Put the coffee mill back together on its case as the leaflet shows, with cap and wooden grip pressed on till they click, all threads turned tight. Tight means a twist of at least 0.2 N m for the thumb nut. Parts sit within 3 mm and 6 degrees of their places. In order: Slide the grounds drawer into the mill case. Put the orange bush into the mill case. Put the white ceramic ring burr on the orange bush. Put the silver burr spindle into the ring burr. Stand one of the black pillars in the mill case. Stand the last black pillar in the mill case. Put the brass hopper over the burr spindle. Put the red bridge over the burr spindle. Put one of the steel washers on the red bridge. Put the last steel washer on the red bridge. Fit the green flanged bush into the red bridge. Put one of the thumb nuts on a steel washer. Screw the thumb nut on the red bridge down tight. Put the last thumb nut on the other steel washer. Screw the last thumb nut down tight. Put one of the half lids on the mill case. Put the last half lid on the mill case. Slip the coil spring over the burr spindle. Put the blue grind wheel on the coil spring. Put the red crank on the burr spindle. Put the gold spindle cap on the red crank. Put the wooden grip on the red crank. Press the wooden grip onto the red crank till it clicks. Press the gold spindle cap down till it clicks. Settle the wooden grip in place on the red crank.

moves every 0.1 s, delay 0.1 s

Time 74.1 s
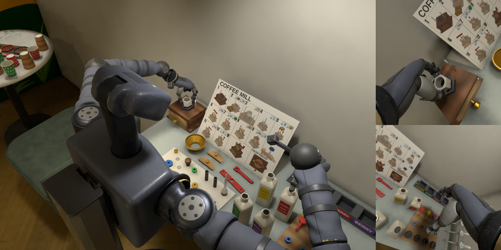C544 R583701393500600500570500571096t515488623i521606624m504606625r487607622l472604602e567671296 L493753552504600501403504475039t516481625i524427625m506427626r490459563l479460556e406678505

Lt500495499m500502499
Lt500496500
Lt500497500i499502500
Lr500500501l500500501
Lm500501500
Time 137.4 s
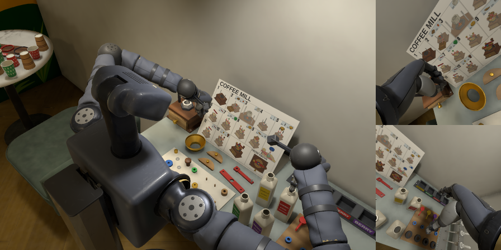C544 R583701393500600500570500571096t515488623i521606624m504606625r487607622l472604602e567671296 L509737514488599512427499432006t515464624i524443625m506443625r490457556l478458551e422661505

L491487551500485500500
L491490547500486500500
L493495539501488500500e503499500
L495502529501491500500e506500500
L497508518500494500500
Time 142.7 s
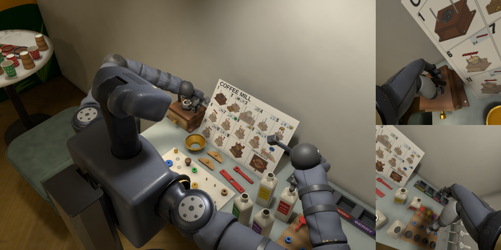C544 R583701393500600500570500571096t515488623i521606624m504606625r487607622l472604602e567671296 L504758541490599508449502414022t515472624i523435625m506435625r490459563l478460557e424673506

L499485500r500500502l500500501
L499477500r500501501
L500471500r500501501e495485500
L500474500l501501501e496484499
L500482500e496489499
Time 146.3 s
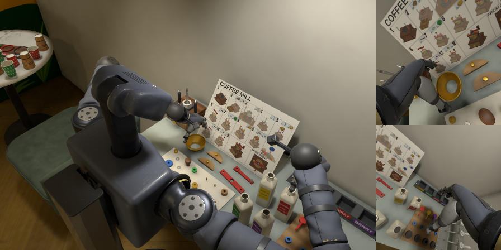C544 R583701393500600500570500571096t515488623i521606624m504606625r487607622l472604602e567671296 L503763500500600500429500430096t515518620i521389621m504387622r488387618l472392600e417676506

hold
hold
hold
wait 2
L500503500
L500508500
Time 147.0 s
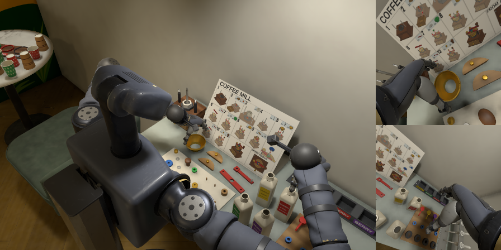C544 R583701393500600500570500571096t515488623i521606624m504606625r487607622l472604602e567670296 L503765501500600500428500430096t515518620i521389621m504387622r488387618l472392600e418678506

L500514500
L500518500500499500500
L499519499
L499516500
L500511500
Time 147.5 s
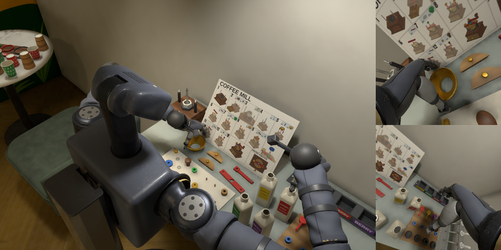C544 R583701393500600500570500571096t515488623i521606624m504606625r487607622l472604602e567670296 L503774500500600500429500430096t515518620i521389621m504387622r488387618l472392600e419683506

L500506500
hold
hold
hold
Lt500495503i500505503m500505503r500506503l500507504
hold
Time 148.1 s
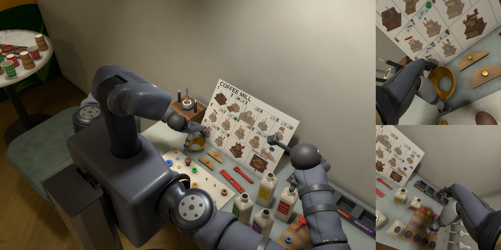C544 R583701393500600500570500571096t515488623i521606624m504606625r487607622l472604602e567670296 L503776500500600500429500430096t515518620i521389621m504387622r488387618l472392600e420685506

Lt500494503i500506503m500505503r500506503
Lt500493502i500506502m500506501r500505501l500505503
Lt500494502m500506501r500505500l500506503
Lt500501500r500505500
Lm500505500r499505500
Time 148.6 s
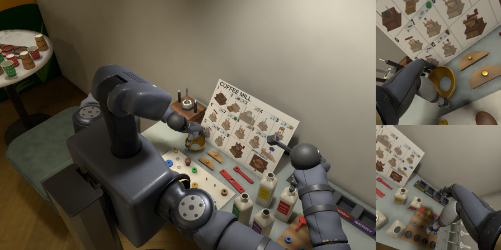C544 R583701393500600500570500571096t515488623i521606624m504606625r487607622l472604602e567670296 L503776500500600500429500430096t515511623i521396625m504397625r488397622l473406607e420685506

Lr499505500l500505501
Lm500504500r500505500l500505501
Lm500505500r500505500l499504500
Lr500505500l499500499
Lt500496501i500504501m499500500r500501500l499488496
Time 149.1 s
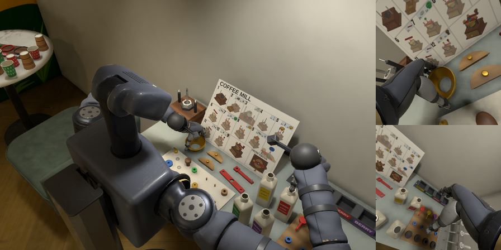C544 R583701393500600500570500571096t515488623i521606624m504606625r487607622l472604602e567670296 L503776501500600500429500430096t515514623i521397625m504402625r487405622l473417611e420685506

Lt500489503i500507502m499500500
Lt500484504i500509502m500502500
Lm500504500
Lt500484504i500512501m501508500r500503500l499500500
hold
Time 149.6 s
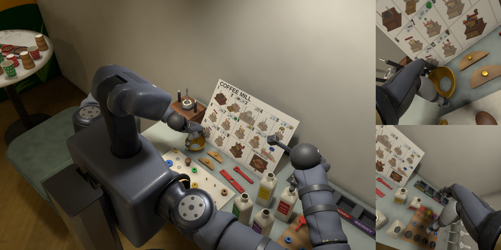C544 R583701393500600500570500571096t515488623i521606624m504606625r487607622l472604602e567670296 L503776500500600500429500430095t515510624i521399625m504402625r487405622l473406607e420685506

hold
Li499509501m500506500
L500499500
L500497500e500495501
L500492500e499493501
L500486499e497491501
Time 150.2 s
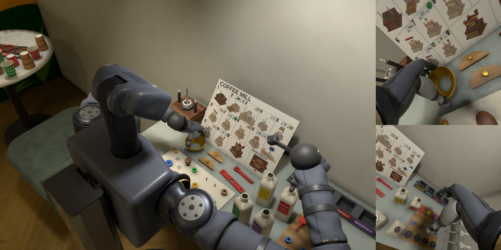C544 R583701393500600500570500571096t515488623i521606624m504606625r487607622l472604602e567671296 L503775501500600500429500430094t515511623i521401625m504403625r487407622l472409608e420684506

L500482500e495490501
L500479502e494488501
L499478504500499500500e493487501
L499478506500498500500e492486501
L498479507500498500500e493489500
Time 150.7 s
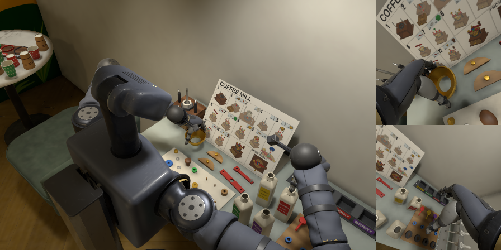C544 R583701393500600500570500571096t515488623i521606624m504606625r487607622l472604602e567671296 L503765502500600500430500429094t515511623i521401625m504403625r487407622l472408608e418678506

L498478511500497500500e492489500
L497479513500496500500e492487499
L498478514500496500500
L497479515500496500500
L497479517500495500500
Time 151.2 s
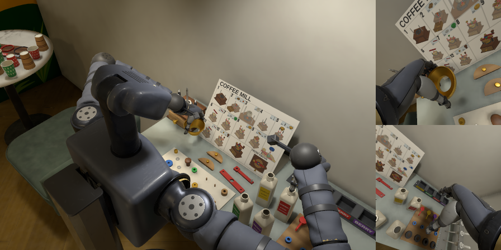C544 R583701393500600500570500571096t515488623i521606624m504606625r487607622l472604602e567670296 L501754508500600500434500425094t515511623i521401625m504403625r487407622l472408608e414672506

L497478518500494500500
L497478518500494500500
L496478519500494500500
L496478520500494500500
L496478521500494500500t500485503i499510502m501506500r500502500
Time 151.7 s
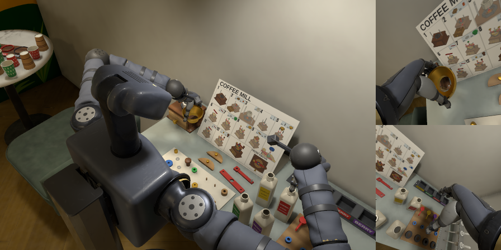C544 R583701393500600500570500571096t515488623i521606624m504606625r487607622l472604602e567670296 L500742518500600500443500418094t515511623i521401625m504403625r487407622l472408608e409667506

L496479521500494500500e496489498
L497479521500494500500
L497478522501494500500
L496478523501493500500
L495478524500493501500
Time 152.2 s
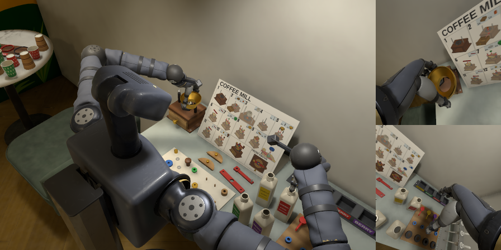C544 R583701393500600500570500571096t515488623i521606624m504606625r487607622l472604602e567671296 L497731529500600500453500412093t515510624i521401625m504403625r487408621l472408608e407663505

L495479525500493500500
L496479525500492500500
L495480527500492500500
L495482528501492500500e504491499
L495489526501492500500
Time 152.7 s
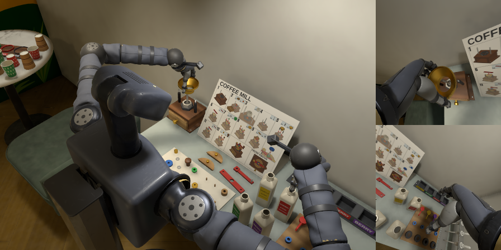C544 R583701393500600500570500571096t515488623i521606624m504606625r487607622l472604602e567671296 L495720543500600499466499406093t515510624i521401625m504403625r487408621l472408608e407660504

L496498522500493500500
L497508515500495500500
L498515508t499486503m501506500r501502500
L499520503
L499521501
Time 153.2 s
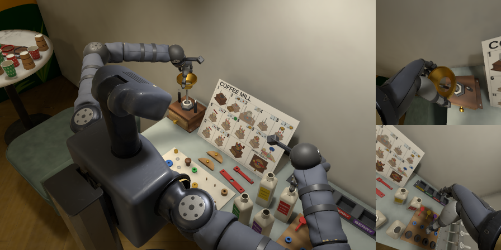C544 R583701393500600500570500571096t515488623i521606624m504606625r487607622l472604602e567671296 L493723552500600500474500403093t515510624i521401625m504403625r487408621l472408608e409660505

L500520500500499500500
L500520500
L500521500
L500521500
L500520499e505505501
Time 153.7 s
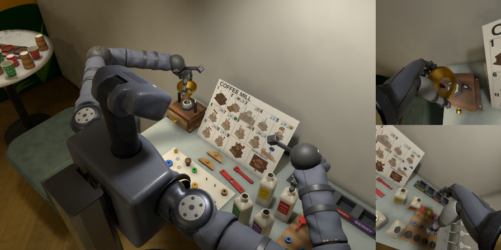C544 R583701393500600500570500571096t515488623i521606624m504606625r487607622l472604602e567671296 L493735552500600499475500403093t515511623i521401625m504404625r488408621l472408608e411664505

L500519500e505504501
L500518500
L500515499
L500510499
hold
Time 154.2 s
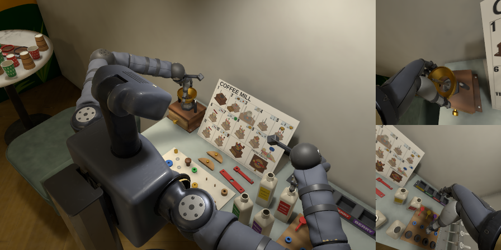C544 R583701393500600500570500571096t515488623i521606624m504606625r487607622l472604602e567670296 L493744552500600500475500403093t515511623i521401625m504404625r488408621l472408608e413668506

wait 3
Lt500486503r500502500
hold
hold
L499499500
L499499500499501499500
L500499500498501499500
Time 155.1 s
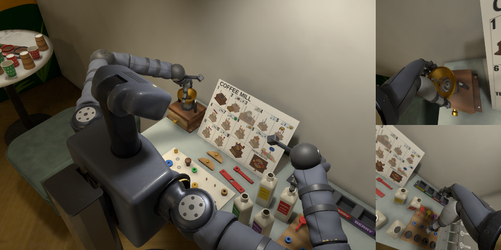C544 R583701393500600500570500571096t515488623i521606624m504606625r487607622l472604602e567670296 L493745552500600500475500403093t515511623i521401625m504404625r487408621l472408608e413668506

L500500501498500499500
L500503500
L500506500499500499500
L500508500
L499507500
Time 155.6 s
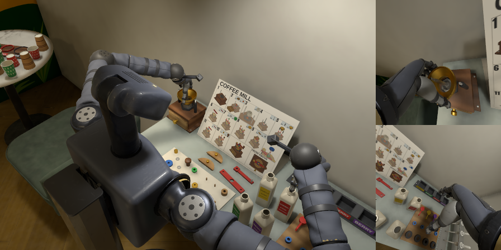C544 R583701393500600500570500571096t515488623i521606624m504606625r487607622l472604602e567670296 L493746552502600497474497403093t515511623i521401625m504404625r487408621l472408608e413669506

L500505499
L500502500
L500501500
hold
hold
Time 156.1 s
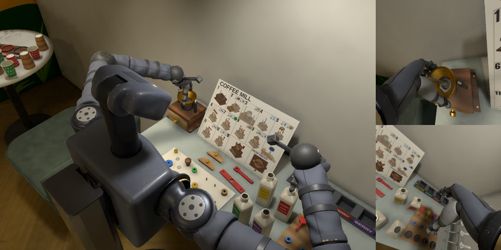C544 R583701393500600500570500571096t515488623i521606624m504606625r487607622l472604602e567670296 L493749552502600497474497403093t515511623i521401625m504404625r487408621l472408608e413670506

hold
L500501500
L500503500
L500504500
L500505500
L500504500
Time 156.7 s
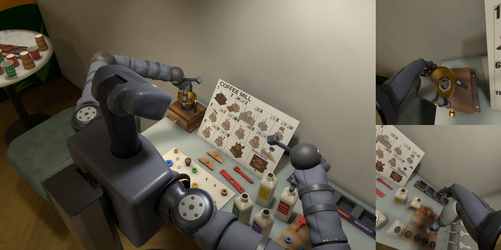C544 R583701393500600500570500571096t515488623i521606624m504606625r487607622l472604602e567670296 L493750552502600497474497403093t515511623i521401625m504404625r487408621l472408608e414671506

L499502500
Lt501486503i498510501
hold
hold
L500500500t500493502i500505501m500503500r500501500l500499500
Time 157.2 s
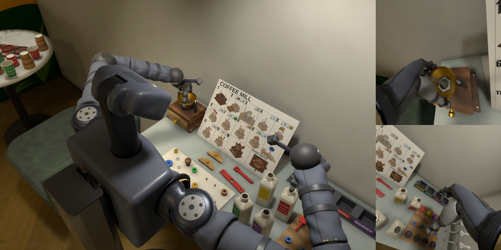C544 R583701393500600500570500571096t515488623i521606624m504606625r487607622l472604602e567670296 L493752552502600497474497403093t515511623i520402625m504404625r487409621l472408608e414672506

Lt499500500i501500500m500499500r500499500l500499500
Lt499501499i500498500m500498500r500498500
Lt499502498i500497500m500497500r500496500l500498499
Lt500503498i500497500m500496500r500496500l500496498
Lt500506497i500492498m500490500r500491500l500492496
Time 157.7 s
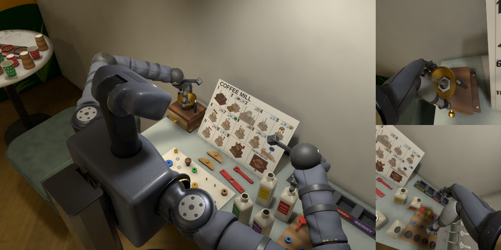C544 R583701393500600500570500571096t515488623i521606624m504606625r487607622l472604602e567670296 L493752552502600497474497403096t515513622i521399625m504401625r487406621l472408608e414672506

Lt500503499m500490499r500487499l499487494
Lt500500501i500495498m500493498l500489495
Lr500492499
Ll500496497
Lt500499500l499496497
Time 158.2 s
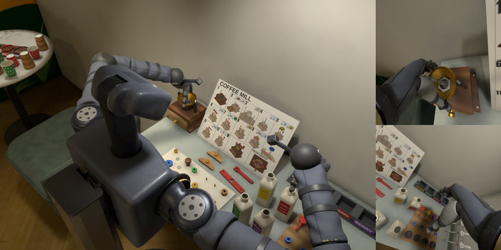C544 R583701393500600500570500571096t515488623i521606624m504606625r487607622l472604602e567670296 L493752552502600497474497403096t515516622i521391623m504391624r487391620l473396602e414672506

Ll499497498
L500498499
L500495499
L500489500
L500483500e497489499
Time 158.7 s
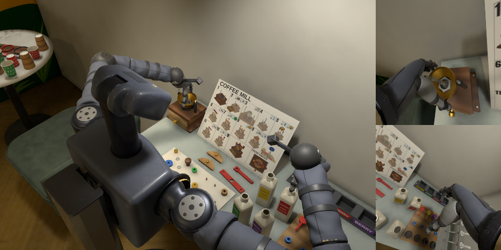C544 R583701393500600500570500571096t515488623i521606624m504606625r487607622l472604602e567670296 L493750552502600497474497403096t515515621i521391623m504391624r487390620l472393600e413671506

L500481500
L500484500
L500490500
L500496500
hold
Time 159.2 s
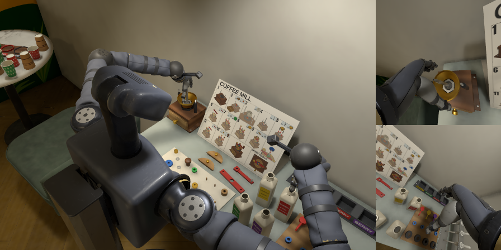C544 R583701393500600500570500571096t515488623i521606624m504606625r487607622l472604602e567671296 L493743552502600497474497403096t515515621i521391623m504391624r487390620l472393600e412668506

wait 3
Lm500501500
Lt500499500i498501500m500515500r500509501l500501501
Lt500498501i496502501m500546488r500539497l502521507
Lt500498501i495503501m501559465r502565472l505554499
Lt500498501m502544456r503555452l507565472
Lm502520465r502529452l505544456
